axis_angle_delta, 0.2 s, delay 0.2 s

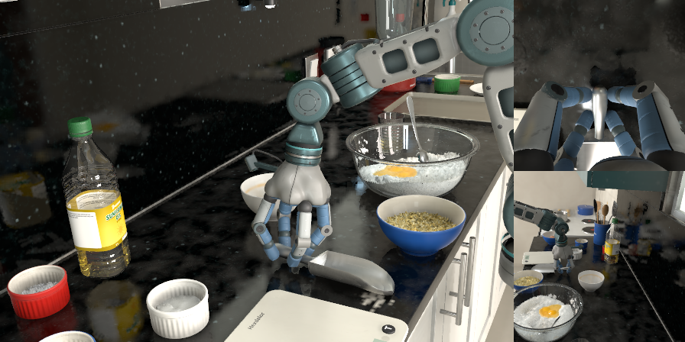R 159 -536 30, 18 -9 -98, -68 70 -19, 32, tips 0 -27 158, 28 0 158, 0 24 158, -24 0 158. Camera 874 -111 509, -77 -52 -37, -54 84 -7

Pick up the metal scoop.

position: 0.0 0.0 0.3; gripper: 1.2; thumb: 0.0 2.4 -1.2; index: -3.4 0.0 -1.8; middle: 0.0 -3.1 -1.8; ring: 3.1 0.0 -1.9
